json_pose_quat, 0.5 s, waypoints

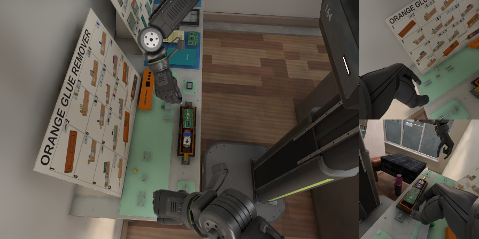R 381 -96 56, -42 -3 -91, -6 100 -1, 3, tips 13 27 104, 13 49 105, 6 37 57, -9 35 51, -18 34 46. L 383 219 128, 0 -21 -98, -100 0 0, 17, tips 13 -18 105, 13 -60 106, 6 -36 63, -8 -33 56, -18 -33 50. Base. Camera 369 298 687, 1 -45 -89, -100 -6 2
{"right": {"position": [0.381, -0.096, 0.056], "rotation": [0.217, 0.028, -0.976, 0.009], "gripper": 0.003, "thumb": [0.013, 0.027, 0.104], "index": [0.013, 0.049, 0.105], "middle": [0.006, 0.037, 0.057], "ring": [-0.009, 0.035, 0.051], "little": [-0.018, 0.034, 0.046]}, "left": {"position": [0.383, 0.219, 0.128], "rotation": [0.072, 0.702, -0.704, 0.075], "gripper": 0.017, "thumb": [0.013, -0.018, 0.105], "index": [0.013, -0.060, 0.106], "middle": [0.006, -0.036, 0.063], "ring": [-0.008, -0.033, 0.056], "little": [-0.018, -0.033, 0.050]}, "base": [0.000, 0.000, 0.000]}

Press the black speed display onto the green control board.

{"right": {"position": [0.349, -0.020, 0.056], "rotation": [0.216, -0.013, -0.976, -0.003], "gripper": 0.000, "thumb": [0.013, 0.030, 0.103], "index": [0.013, 0.045, 0.104], "middle": [0.006, 0.037, 0.054], "ring": [-0.008, 0.036, 0.048], "little": [-0.017, 0.035, 0.044]}, "left": {"position": [0.383, 0.220, 0.128], "gripper": 0.018, "thumb": [0.012, -0.018, 0.104], "index": [0.013, -0.060, 0.105], "little": [-0.017, -0.032, 0.049]}}
